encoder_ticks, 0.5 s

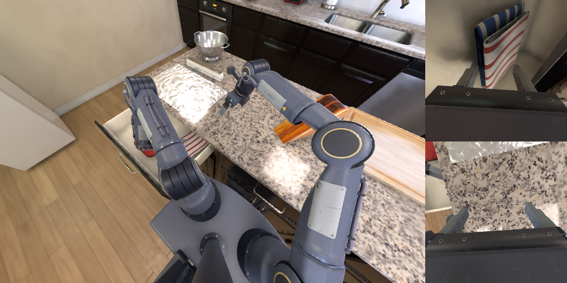R joints -36 69 37 50 141 -69 -19, 448 296 1043, 3 34 -94, 99 -10 0, 110. L joints 66 53 -30 104 72 75 104, 221 463 771, 68 -43 -60, 63 -8 77, 66. Torso joints 539. Camera 24 47 1536, 39 33 -86, 65 -76 0
1639,2836,2465,2619,3657,1263,1837,110,2802,2650,1704,3233,2870,2897,3232,66,539

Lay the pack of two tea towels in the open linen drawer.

1639,2836,2465,2619,3657,1263,1837,110,2743,2457,1605,3316,2741,2918,3335,109,539
